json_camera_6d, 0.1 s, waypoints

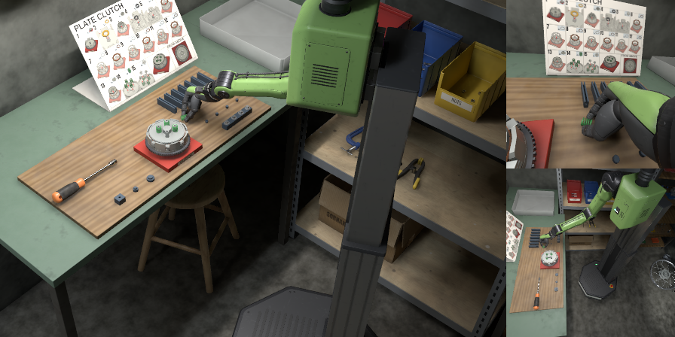R -217 -172 2259, -43 76 48, -41 -64 65, 6, tips 16 31 124, 16 59 126, 6 44 69, -10 42 61. Base. Camera 2317, 4 -73 -69
{"arm": {"position": [-0.217, -0.172, 2.259], "rotation": [-0.807, -0.084, -0.585, -0.406, -0.640, 0.652], "gripper": 0.006, "thumb": [0.016, 0.031, 0.124], "index": [0.016, 0.059, 0.126], "middle": [0.006, 0.044, 0.069], "ring": [-0.010, 0.042, 0.061]}, "base": [0.000, 0.000, 0.000]}

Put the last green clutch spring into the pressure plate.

{"arm": {"position": [-0.218, -0.172, 2.260], "rotation": [-0.813, -0.076, -0.577, -0.406, -0.638, 0.655], "gripper": 0.011, "thumb": [0.016, 0.026, 0.125], "index": [0.016, 0.063, 0.126], "middle": [0.006, 0.044, 0.069], "ring": [-0.010, 0.042, 0.061]}, "base": [0.000, 0.000, 0.000]}
